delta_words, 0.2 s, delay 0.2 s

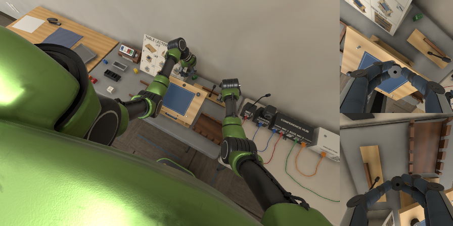R 336 835 485, 0 100 1, -50 0 -87, 16, tips 0 -16 143, 12 18 146, -12 16 145. L 110 758 617, 2 100 3, 100 -2 0, 16, tips 0 17 144, 12 -15 146, -12 -17 145. Base. Camera 1792, 0 91 41, 100 0 0

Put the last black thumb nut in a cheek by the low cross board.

R left 49 up 23 near 25 tipaway 3 ccw 6 tipright 3 close 15t500530484i500468483m500472486 L left 49 down 18 away 3 tipaway 5 ccw 20 tipright 5 close 15t500477489i500521491m500520491 B500500500
